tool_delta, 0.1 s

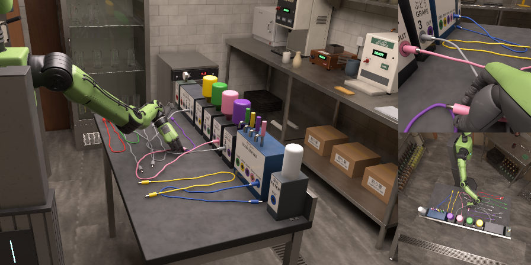R -52 827 1587, 47 87 16, 29 2 -96, 11, tips 16 28 124, 15 66 125, 6 44 75, -10 40 66. Base. Camera 845, 2 42 91, 100 -4 0

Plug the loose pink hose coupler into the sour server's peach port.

R498501504500500500501t499499500i500501501m500500500r500500500 B500500500
